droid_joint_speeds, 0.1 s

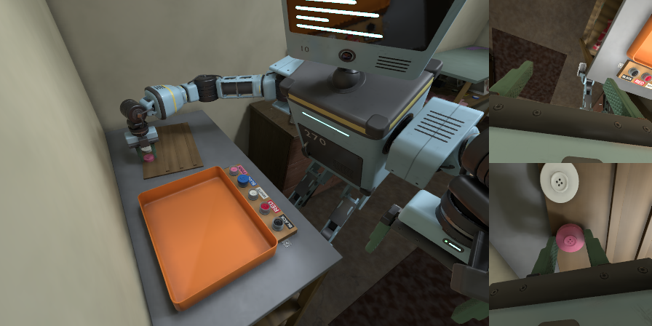R joints 107 54 -75 62 -99 90 -74, 595 -496 27, -1 -1 -100, -99 16 1, 41. L joints 0 125 48 100 -59 96 -146, 461 362 299, 0 1 -100, 0 -100 -1, 110. Torso joints 358. Base. Camera 748 319 628, -48 -59 -65, -78 62 3

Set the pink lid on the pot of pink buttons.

[0.42, 0.24, -0.32, 0.56, 0.26, 0.19, 0.37, 0.73, 0.01, 0.00, 0.00, 0.00, 0.00, 0.01, 0.00, 0.00, -0.004, 0.000, 0.000, 0.00]
